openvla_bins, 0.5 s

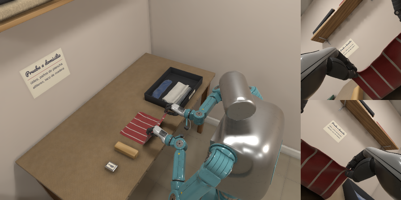R 108 78 1483, -60 21 77, -58 -78 -24, 0, tips 15 41 123, 22 53 125, 5 52 124. L -4 199 1359, -61 21 77, 58 78 24, 0, tips 16 -37 126, 22 -50 125, 4 -49 126. Base. Camera 2006, -6 -73 -68

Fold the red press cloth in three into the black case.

104 84 106 128 128 128 0 128 128 128 128 128 128 128 128 128 104 84 107 128 128 128 0 128 128 128 128 128 128 128 128 128 128 128 128
